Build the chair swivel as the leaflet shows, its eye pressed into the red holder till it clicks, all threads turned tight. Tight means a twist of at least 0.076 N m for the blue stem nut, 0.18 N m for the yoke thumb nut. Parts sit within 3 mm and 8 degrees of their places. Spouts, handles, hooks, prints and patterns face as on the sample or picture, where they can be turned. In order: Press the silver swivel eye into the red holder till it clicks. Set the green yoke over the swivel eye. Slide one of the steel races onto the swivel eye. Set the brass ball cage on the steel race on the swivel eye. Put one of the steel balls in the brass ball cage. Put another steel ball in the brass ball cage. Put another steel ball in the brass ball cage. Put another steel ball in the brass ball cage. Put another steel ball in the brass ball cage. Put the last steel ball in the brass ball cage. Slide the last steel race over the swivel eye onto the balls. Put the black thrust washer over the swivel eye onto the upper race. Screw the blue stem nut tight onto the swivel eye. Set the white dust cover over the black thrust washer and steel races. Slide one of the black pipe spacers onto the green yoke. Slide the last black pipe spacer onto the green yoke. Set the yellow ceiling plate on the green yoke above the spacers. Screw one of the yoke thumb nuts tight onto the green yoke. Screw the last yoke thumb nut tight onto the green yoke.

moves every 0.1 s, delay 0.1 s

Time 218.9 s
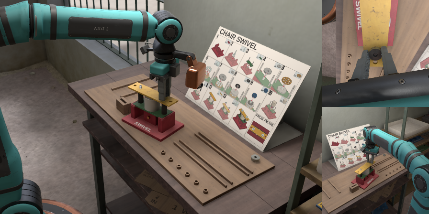C531 R506655520500600500543500590023

hold
R499499499500517500490
R499499499500531500500
R499499499500530500500
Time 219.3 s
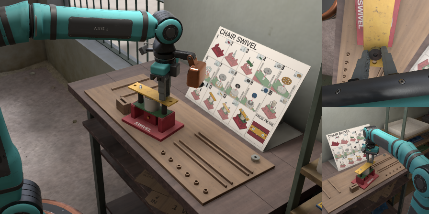C531 R506655520500600500545500589023

hold
hold
hold
hold
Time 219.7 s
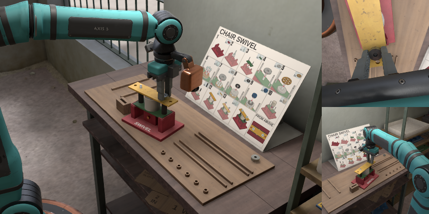C531 R506655520500600500566500575023

hold
hold
R499499499500501500512
hold
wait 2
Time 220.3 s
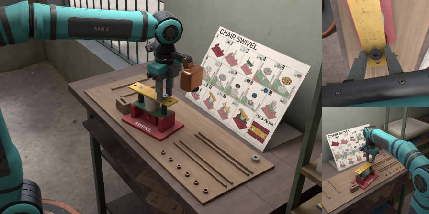C531 R506655520500600500566500575035

R501492499500499500500
R506480496500496500500
R519474489500489499500
R537480479500479499500
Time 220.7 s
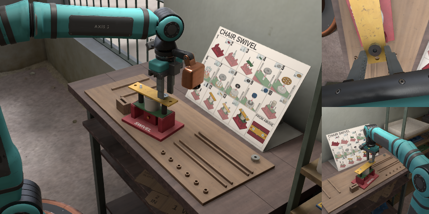C531 R507651519500600500564500576035

R552494470500470500500
R561509465500465500500
R562520464500463500500
R561526464500464499500
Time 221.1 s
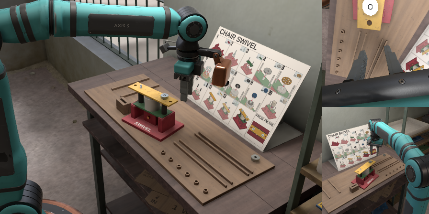C531 R525650509499600500533500594035

R560530464500464499500
R560531464499465499500
R560532465499465499503
R560532466499465499500
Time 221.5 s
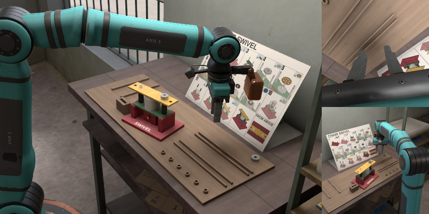C531 R547661496499600500489500599038

R557532467500466499500
R553531469500468499500
R544528474500474499500
R532524481500480499500
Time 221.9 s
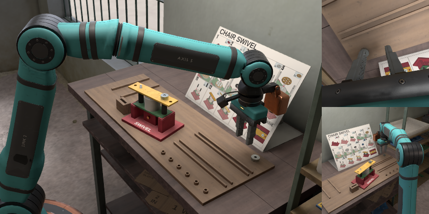C531 R567673484500600500451500587038

R519516488500488499500
R508508494
hold
hold
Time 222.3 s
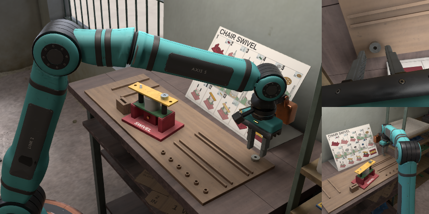C531 R574678480500600501439500579038

R499498501499500500500
hold
hold
R499499500
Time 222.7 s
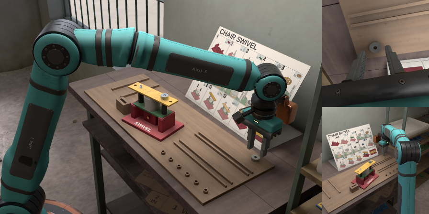C531 R574678480500600500438500579038

R499499498500507500500
R498499494500520500500
R498499494501531500500
R498501499501535500500
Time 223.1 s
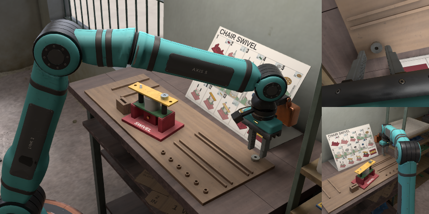C531 R574679479500600500450500587038

R499505503500531500497
R500510505500521500497
R499513503500512499500
R499515502
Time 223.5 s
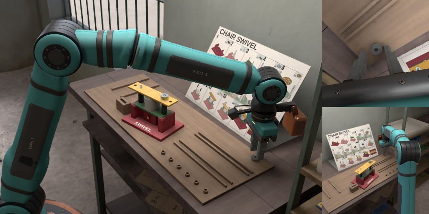C531 R575682480500600500483500599035

R498512500500502500482
R499507500500500500500
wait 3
R499504500500500500490
hold
hold
R499499500
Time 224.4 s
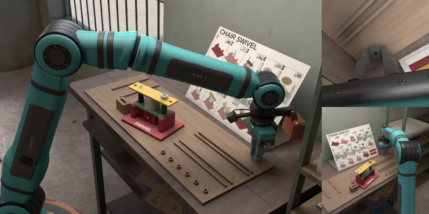C531 R574684480500600500485500599024

hold
hold
hold
R499498500
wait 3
R498498500500500500510
R498498500500500500506
R498498500500500500485
hold
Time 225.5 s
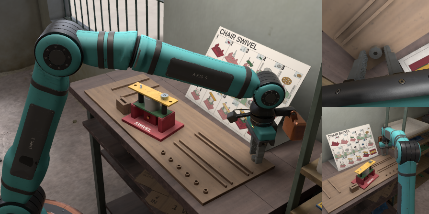C531 R574684480500600500485500599031

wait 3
R499498500500500500490
hold
hold
R498498501500499500510
R498498501500499500506
hold
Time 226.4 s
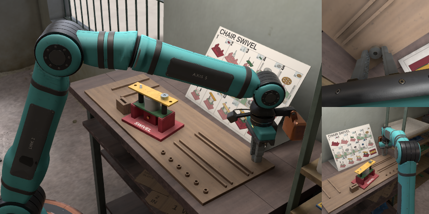C531 R574684480500600500485500599034

R499498500
R499499500
R499504500
R499509500500500500487
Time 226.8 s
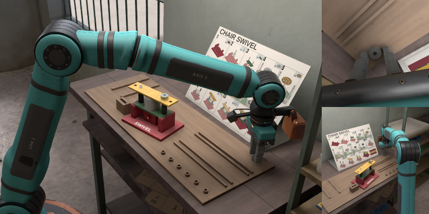C531 R574684480500600500484500599030

R499508500
hold
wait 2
R499507500499500500490
hold
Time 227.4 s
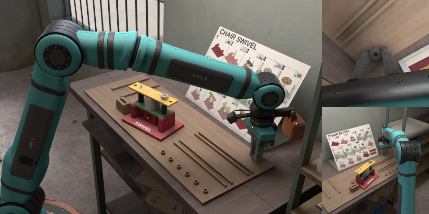C531 R574685480500600501484499599025

hold
R499504500
R498492501500499500500
R496475502500497500500
R486454509500487499500
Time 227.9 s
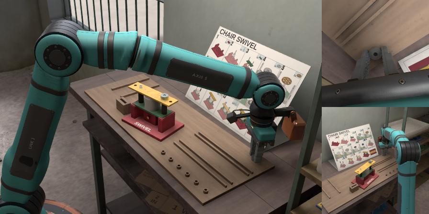C531 R574685480500600500484500599025

R473440515500475499500
R462444523500463500500
R457453526500457500500
R455466528500454501500
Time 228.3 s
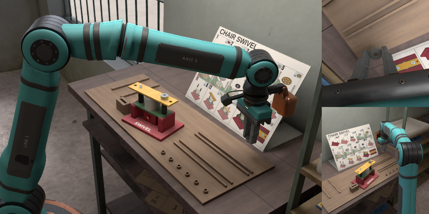C531 R567668485501600500459500591025

R454473529500453500500
R453479529500452500500
R453482529500452500500
R453485529500452501500
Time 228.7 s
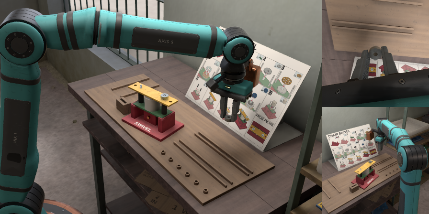C531 R551657495501600500416501554025

R453487529500452501500
R454487529500452501500
R453487528500452500500
R454487529500452500500
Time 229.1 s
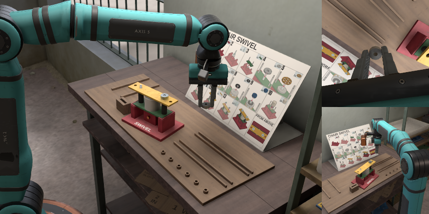C531 R535652505501600500400501497025

R453487529500453500500
R453487529500453501500
R453488529500453501500
R453489529500452501500
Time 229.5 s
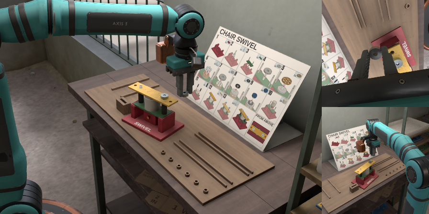C531 R519648516501600500418501442025

R454490529500452500500
R454491529500452500500
R454494529500452501500
R454499529500452501500
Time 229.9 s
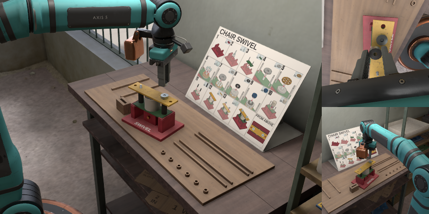C531 R503645526501600500465500406025

R456506527500455501500
R465514521500465500500
R476519514500476500500
R488515507
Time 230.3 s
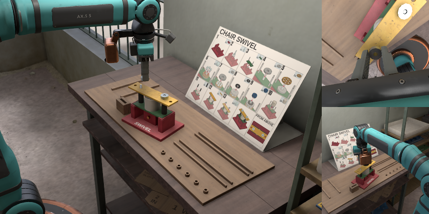C531 R487647537501600500522500403025

R495507502501495500500
hold
hold
R499499500
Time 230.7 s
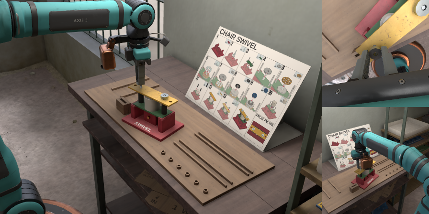C531 R485650538500600500529500404025

hold
hold
hold
R500500499
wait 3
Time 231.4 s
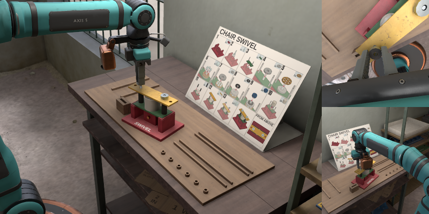C531 R486651538501600500529500404025

R500501501
R501503501499500501500
R501506501
R500507500
hold
